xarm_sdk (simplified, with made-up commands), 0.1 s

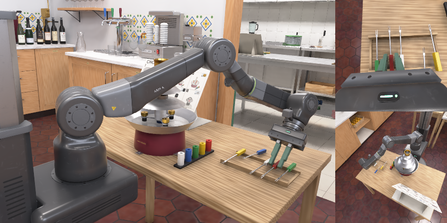R 543 -379 790, -62 5 -78, -1 100 7, 19. Base. Camera -366 -697 1219, 72 63 -29, 67 -75 3
arm.set_servo_cartesian([542.7, -378.8, 789.7, 174.8, -38.1, -176.4])
arm.set_gripper_position(147)
base.move(0.0, 0.0, 0.0)

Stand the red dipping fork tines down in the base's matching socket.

arm.set_servo_cartesian([542.6, -379.3, 789.7, 174.7, -38.1, -176.9])
arm.set_gripper_position(0)
base.move(0.1, 0.1, 0.0)
